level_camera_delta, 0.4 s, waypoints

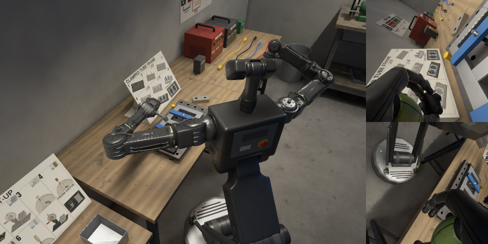R 428 818 1296, -4 89 45, -49 37 -79, 50, tips 15 14 124, 24 79 126, 7 79 126, -10 40 66, -21 39 59. L -163 946 1183, -24 88 41, -39 30 -87, 29, tips 16 -23 124, 25 -70 126, 5 -64 124, -10 -43 56, -22 -42 51. Base. Camera 1892, 0 65 76, 100 -1 0

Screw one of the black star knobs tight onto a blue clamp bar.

R499499498500500500500t500500500i500501500m500500500r500500500l500500500 L499500498500500500485t502466487i496522492m501512495r501500500l500500500 B509488528
